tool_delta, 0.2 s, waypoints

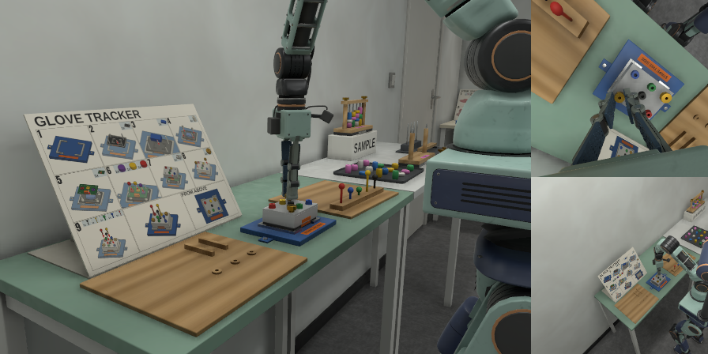R 58 247 993, 0 100 -1, 28 -1 -96, 20. Base. Camera 1147, 0 22 98, 100 -1 0

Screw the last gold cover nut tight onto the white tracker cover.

R499502502499500609494 B500501500
